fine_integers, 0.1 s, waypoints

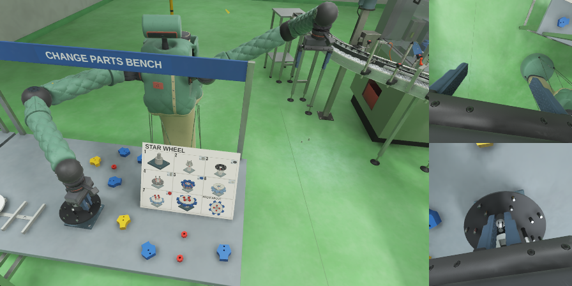R 927 -180 86, 0 0 -100, 100 -9 0, 15. L 418 739 514, 0 0 -100, 0 -100 0, 110. Base. Camera 1503 353 970, -75 -2 -66, -5 100 3
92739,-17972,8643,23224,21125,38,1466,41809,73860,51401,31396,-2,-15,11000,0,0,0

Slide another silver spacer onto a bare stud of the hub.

92783,-17916,8370,23224,21127,14,3299,41823,73842,51408,31406,-3,-2,11000,10,57,0
